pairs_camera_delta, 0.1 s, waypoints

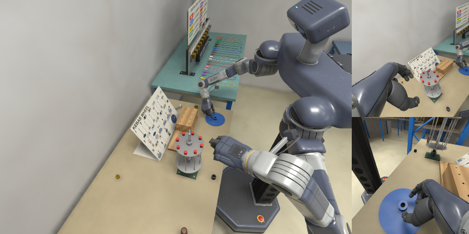R 281 -19 1405, 50 71 49, -32 68 -66, 26, tips 15 19 124, 15 76 125, 6 44 74, -10 40 66, -21 39 59. L 165 114 608, 6 35 94, 77 58 -26, 50, tips 14 -14 124, 24 -79 126, 6 -80 125, -10 -40 66, -21 -39 60. Base. Camera 1753, -4 -71 -71

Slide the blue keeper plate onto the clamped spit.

R: position x=+12 y=+17 z=+10 rotation rx=-0.2 ry=+0.1 rz=-0.2 grip=-9 thumb thumb_x=+1 thumb_y=+9 thumb_z=-1 index index_x=+1 index_y=-9 index_z=-1 middle middle_x=+0 middle_y=+0 middle_z=-2 ring ring_x=+0 ring_y=+0 ring_z=-2 little little_x=+0 little_y=+0 little_z=-1 | L: position x=+0 y=+0 z=+0 rotation rx=-0.4 ry=-0.1 rz=-0.1 grip=-1 thumb thumb_x=+0 thumb_y=+0 thumb_z=+0 index index_x=+0 index_y=+0 index_z=+0 ring ring_x=+0 ring_y=+1 ring_z=-1 little little_x=+1 little_y=+0 little_z=-1 | base forward=+0 left=+0 turn_left=+0.0
